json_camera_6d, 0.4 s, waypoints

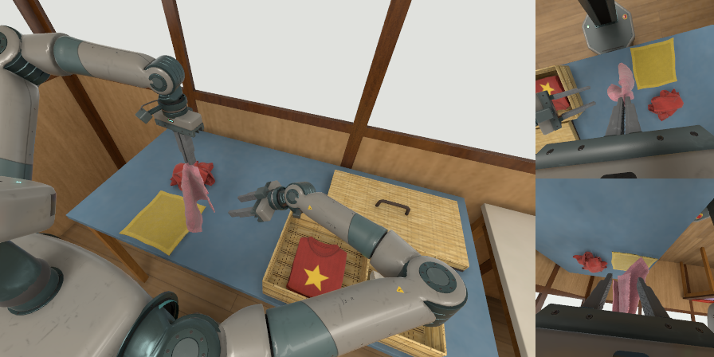R -103 94 830, -75 19 64, -38 67 -64, 57. L -240 -59 747, -1 69 72, -89 -33 31, 4. Base. Camera 1658, 1 -69 -72
{"right": {"position": [-0.103, 0.094, 0.830], "rotation": [0.549, 0.718, 0.429, -0.378, 0.670, -0.638], "gripper": 0.057}, "left": {"position": [-0.240, -0.059, 0.747], "rotation": [-0.452, 0.640, -0.621, -0.892, -0.332, 0.307], "gripper": 0.004}, "base": [0.000, 0.000, 0.000]}

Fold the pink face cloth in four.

{"right": {"position": [-0.109, 0.092, 0.832], "rotation": [0.526, 0.725, 0.445, -0.378, 0.668, -0.641], "gripper": 0.060}, "left": {"position": [-0.243, -0.062, 0.748], "rotation": [-0.384, 0.662, -0.643, -0.923, -0.284, 0.259], "gripper": 0.000}, "base": [0.000, 0.000, 0.000]}
